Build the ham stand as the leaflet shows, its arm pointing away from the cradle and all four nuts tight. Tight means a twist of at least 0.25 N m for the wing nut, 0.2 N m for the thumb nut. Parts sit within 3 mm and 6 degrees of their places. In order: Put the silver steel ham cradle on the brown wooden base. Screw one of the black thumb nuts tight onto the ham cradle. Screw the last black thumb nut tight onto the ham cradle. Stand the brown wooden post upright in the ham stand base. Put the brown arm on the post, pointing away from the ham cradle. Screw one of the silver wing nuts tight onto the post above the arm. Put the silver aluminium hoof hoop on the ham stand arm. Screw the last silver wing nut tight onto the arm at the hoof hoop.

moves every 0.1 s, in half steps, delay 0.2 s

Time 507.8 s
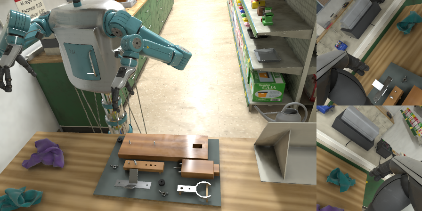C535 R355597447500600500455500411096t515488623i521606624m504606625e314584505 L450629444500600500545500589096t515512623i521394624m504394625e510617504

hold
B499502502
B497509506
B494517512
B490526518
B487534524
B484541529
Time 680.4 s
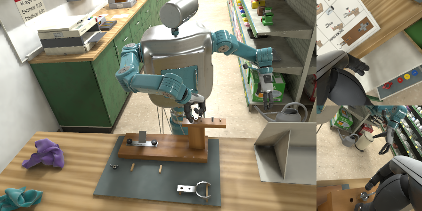C535 R520653437504600495580500560015t515525625i515568626m506543575e453620472 L608684495499599513495487599096t515512623i521394624m504394625e629666574

Rt500501500i500498500
Rt500506499i500494499m500500499
R502500501500512503500t500503500i500498500m500500501
R501500498508550506500t500503499i500497499m500500501
R500500497512586507500t500506498i501494498m500500498e422504497
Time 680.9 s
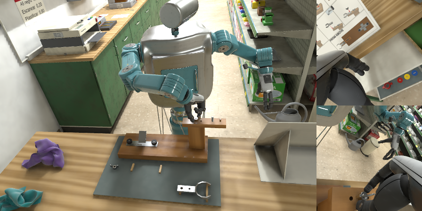C535 R520653436504600494577501564007t515531624i515562625m506543573e457619473 L608684495499599513495487599096t515512623i521394624m504394625e629666574

R500500497508602503500t500500501i500501500m500500501
R500500500503606500500t500499501m500500501
R500500500500604497500t501499501i499502501e424472511
R500500500500602497500i499502501
R500498500500600497500
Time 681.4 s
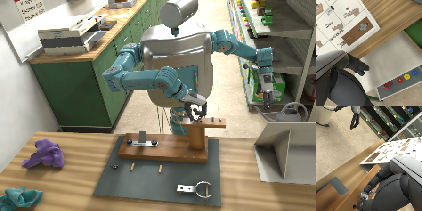C535 R520653436498600500599502489007t514531625i516562625m506543575e439619473 L608684495499599513495487599096t515512623i521394624m504394625e629666574

R500498500500598497500t502500500
R500500500501602498500
R500500500500606500500e548452503
R501500498498610499500t502500500
R501498498498610499500i500499500
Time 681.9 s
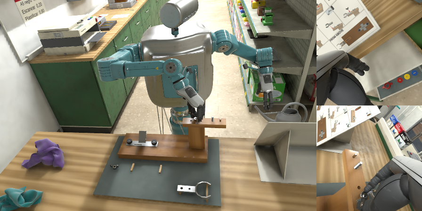C535 R519653437499600501552502414008t514530625i515564626m506543575e434608475 L608684495499599513495487599096t515512623i521394624m504394625e629666574

R500498500500610500500
R500500500500610500500t502501499e601490508
R502500501500610500500t502502499i500499499
R502500501500608500500
R502502501502606501500
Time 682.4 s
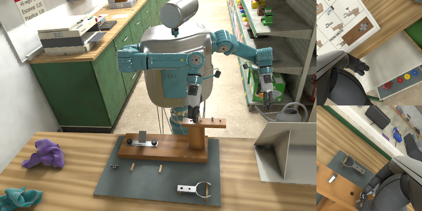C535 R519653436501600500456501410009t515529624i515563626m506543575e456601476 L608684495499599513495487599096t515512623i521394624m504394625e629666574

R500500503502602501500t502501500i499501500e605518534
R502500504500572500500t502494500i499507500
R503498502500526500500t502487500i500515500
R500502500500476500500t502484499i500516499e476482495
R498502499500432500500t500489500i500510500e428478476
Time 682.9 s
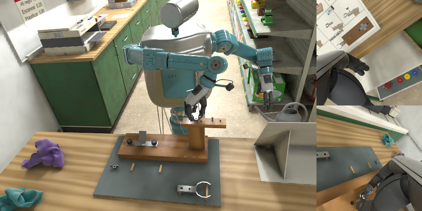C535 R520653436501600500405501469012t515527624i515567625m506543575e481606482 L609684495499599513495487599096t515512623i521394624m504394625e629666574

R497502500500404500500t499497500i500501500
R500500500501390498500t498501501
R500498500502384501500
R502500501502380501500t499502500e388494489
R502502501501380498500i500499500
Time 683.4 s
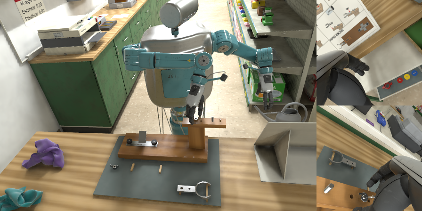C535 R519653436500600501451501413029t516516624i515577625m506543575e464602477 L608684495499599513495487599096t515512623i521394624m504394625e629666574

R500500500501380498500
R500500500501382498500
R500500500501388498500e438538499
R498500499501396498500
R500500497501402498500
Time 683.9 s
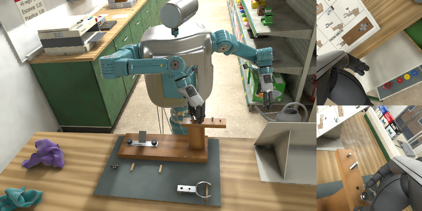C535 R520653437499600501554501416027t515517624i515576625m506543575e437606475 L608684495499599513495487599096t515512623i521394624m504394625e629666574

R500502497503404500500
R501502498502400501500
R501500498500396500500
R500500500498392499500t500503500i500497500
R500502503492388497500t500509500i500491500
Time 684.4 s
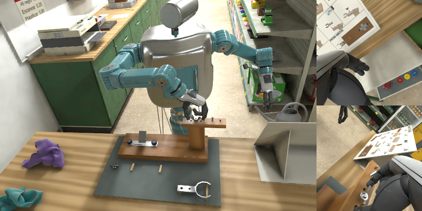C535 R519653436498600500600502491027t515517624i515576625m506543575e436617473 L608684495499599513495487599096t515512623i521394624m504394625e629666574

R499502504488396493500t500511500i500488500
R500500503489436494500t500508500i500492500
Rt500504499m500500499
Rt500501500i500498500
Rt500499500i500499500
